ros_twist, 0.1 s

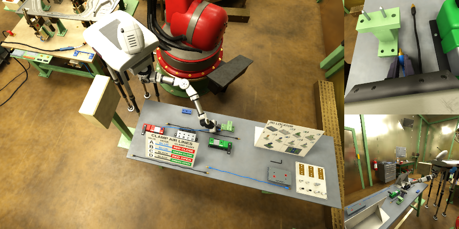R 1002 192 16, 53 46 -71, 65 -76 0, 14. Base. Camera 1109 -468 1615, -30 26 -92, 69 73 -2

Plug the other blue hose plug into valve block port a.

twist: {linear: {x: -0.011, y: 0.030, z: 0.088}, angular: {x: -0.28, y: 0.15, z: 0.26}}
gripper: {position: 0.000}
cmd_vel: {linear: {x: 0.000, y: 0.000}, angular: {z: 0.00}}
